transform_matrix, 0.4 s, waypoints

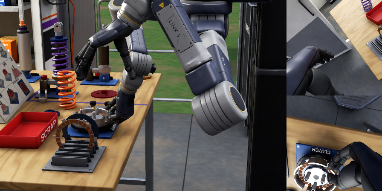R 401 -70 85, 80 -44 -41, -37 17 -91, 9, tips 15 35 125, 23 59 125, 6 59 125, -10 40 66, -21 39 60. L 305 369 328, 0 0 -100, -100 0 0, 96, tips 15 12 123, 21 -106 124, 4 -106 125, -13 -107 122, -28 -104 102. Base. Camera 61 1433 603, 14 -95 -29, -99 -15 -1
right matrix: -0.475 -0.374 0.796 0.401 -0.879 0.175 -0.443 -0.070 0.027 -0.911 -0.412 0.085; gripper: 0.009; thumb: 0.015 0.035 0.125; index: 0.023 0.059 0.125; middle: 0.006 0.059 0.125; ring: -0.010 0.040 0.066; little: -0.021 0.039 0.060
left matrix: 0.000 -1.000 -0.003 0.305 -1.000 0.000 -0.003 0.369 0.003 0.003 -1.000 0.328; gripper: 0.096; thumb: 0.015 0.012 0.123; index: 0.021 -0.106 0.124; middle: 0.004 -0.106 0.125; ring: -0.013 -0.107 0.122; little: -0.028 -0.104 0.102
base: 0.000 0.000 0.000

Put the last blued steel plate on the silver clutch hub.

right matrix: -0.708 -0.396 0.584 0.391 -0.688 0.571 -0.448 -0.041 -0.156 -0.719 -0.677 0.147; gripper: 0.014; thumb: 0.015 0.032 0.125; index: 0.023 0.062 0.125; middle: 0.006 0.061 0.125; little: -0.021 0.039 0.059
left matrix: 0.000 -1.000 -0.002 0.305 -1.000 0.000 -0.002 0.369 0.002 0.002 -1.000 0.328
